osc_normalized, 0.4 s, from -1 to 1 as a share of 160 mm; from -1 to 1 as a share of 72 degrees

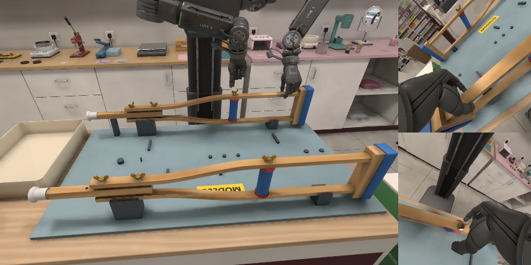R 399 64 229, 29 -11 -95, -89 33 -31, 33, tips 12 8 104, 12 71 105, 5 37 62, -8 34 55, -18 33 50. L 386 287 174, -21 0 -98, -98 0 21, 13, tips 13 -21 105, 13 -57 105, 5 -36 62, -8 -34 55, -18 -33 50. Base. Camera 1208 -120 551, -83 5 -55, 7 100 -1

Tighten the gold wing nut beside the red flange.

[0.001, 0.003, 0.004, 0.000, 0.000, 0.000, 0.18, 0.000, 0.000, 0.000, 0.000, 0.000, 0.000, 0.000, 0.000, 0.000, 0.000, 0.000, 0.000, 0.000, 0.000, 0.000, -0.001, -0.003, 0.001, 0.000, 0.000, 0.000, 1.00, 0.044, -0.288, -0.174, 0.055, 0.250, -0.178, 0.001, 0.000, -0.028, -0.001, 0.000, -0.020, 0.006, 0.000, -0.014, 0.000, 0.000, 0.000]
